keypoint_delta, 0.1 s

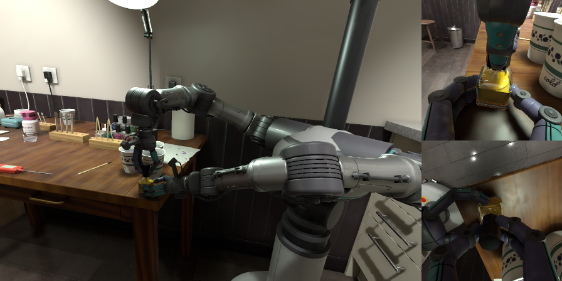R -149 237 476, 0 100 0, -93 0 36, 11, tips 0 -14 96, 8 9 97, -8 8 97. L -140 278 470, -95 24 21, 22 0 98, 25, tips 0 20 95, 8 -16 96, -8 -16 96. Camera 1047, 2 30 95, 100 -7 0

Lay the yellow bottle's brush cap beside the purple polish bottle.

R500500499491501513510501487t500512496i500488495m500489495 L499503500498501487504501516t500464476i500530483m500530483
